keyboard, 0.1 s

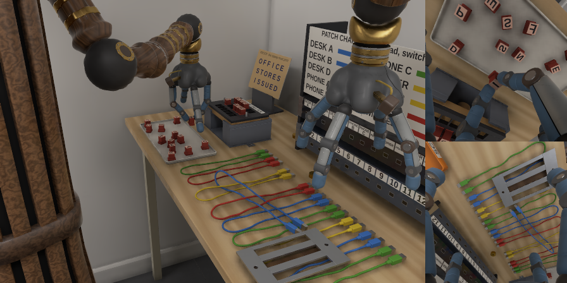R 258 333 647, 0 100 0, -69 0 73, 195, tips 0 -110 179, 109 0 179, 0 109 179, -109 0 179. L -71 464 1211, 1 100 0, -97 1 -25, 13, tips 0 16 179, 136 0 166, 0 -16 179, -137 0 165. Camera 550, 0 42 91, 100 0 0

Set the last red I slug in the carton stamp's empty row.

L> d14 r11 q10 x13
